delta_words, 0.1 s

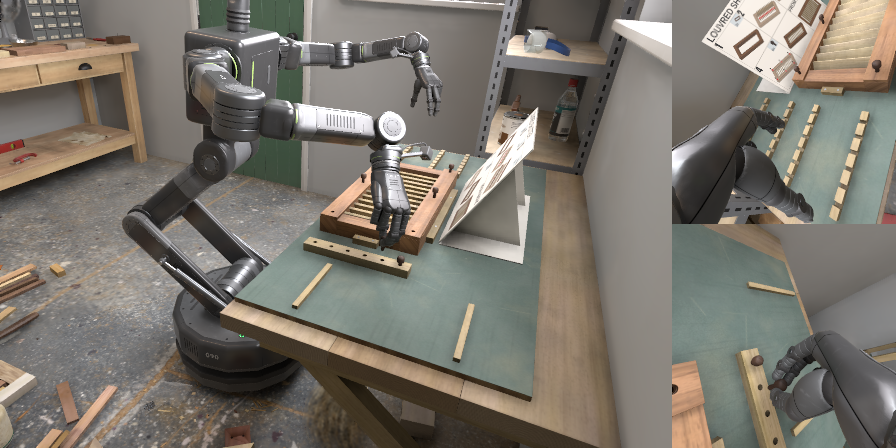R 129 467 826, -17 98 -5, 30 0 -96, 9, tips 16 33 124, 23 56 125, 6 58 125, -9 40 61, -21 39 55. L 320 369 1580, 0 100 0, -44 0 90, 96, tips 15 12 123, 24 -106 124, 6 -106 125, -10 -40 66, -22 -39 60. Base. Camera 1333, 2 47 88, 100 -5 0

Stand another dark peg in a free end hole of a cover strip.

R right 12 up 30 away 14 ccw 6 tipright 1 close 9t500504499i500498499m500497499r500500499l500501499 L right 0t500500500i500500500m500500500r500500499l500500500 B500500500
